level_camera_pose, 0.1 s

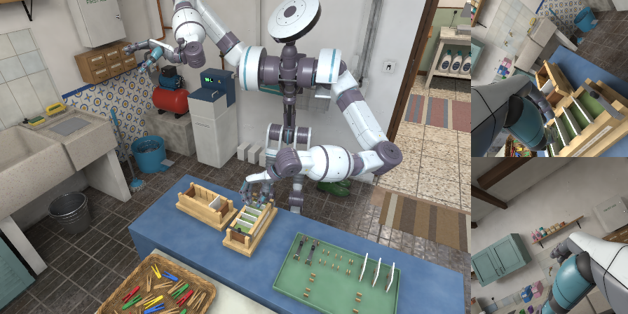R -438 355 1216, -85 30 -44, -53 -39 75, 119, tips 21 -14 152, 30 130 154, 6 130 155. L 31 860 865, -20 93 -30, 84 1 -55, 18, tips 21 -38 153, 29 -77 155, 6 -77 154. Base. Camera 1024, -3 58 81, 100 5 0
R390589554415530456447461575119t500500500i500500500m500500500 L508715466480593470584501445018t500500500i500500500m500500500 B500500500

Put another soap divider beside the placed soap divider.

L520715459480593470584501446018t500499500
